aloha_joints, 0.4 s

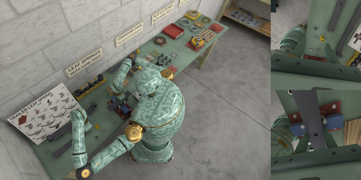R joints 99 11 -85 116 129 -117 69, 359 11 129, 0 0 -100, 97 -26 0, 45. L joints 116 75 -80 125 -124 137 -103, 381 334 240, -1 0 -100, 97 -25 -1, 55. Torso joints 246. Base. Camera -60 472 1268, 27 -46 -85, -86 -51 0
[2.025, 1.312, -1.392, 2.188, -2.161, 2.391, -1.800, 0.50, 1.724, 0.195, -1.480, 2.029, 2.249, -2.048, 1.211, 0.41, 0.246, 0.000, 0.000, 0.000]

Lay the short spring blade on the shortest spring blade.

[2.025, 1.312, -1.392, 2.189, -2.161, 2.391, -1.799, 0.50, 1.701, 0.195, -1.492, 2.027, 2.221, -2.041, 1.204, 0.31, 0.246, 0.000, 0.000, 0.000]
